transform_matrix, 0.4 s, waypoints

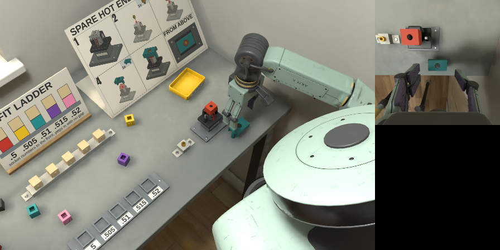R 544 -176 896, 1 0 -100, 20 -98 0, 78. Base. Camera 8 360 1919, 47 -31 -82, -55 -83 0
matrix: 0.980 0.197 0.006 0.544 0.197 -0.980 0.003 -0.176 0.006 -0.002 -1.000 0.896; gripper: 0.078
base: 0.000 0.000 0.000

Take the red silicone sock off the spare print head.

matrix: 0.980 0.198 0.003 0.591 0.198 -0.980 0.003 -0.132 0.004 -0.003 -1.000 0.939; gripper: 0.044
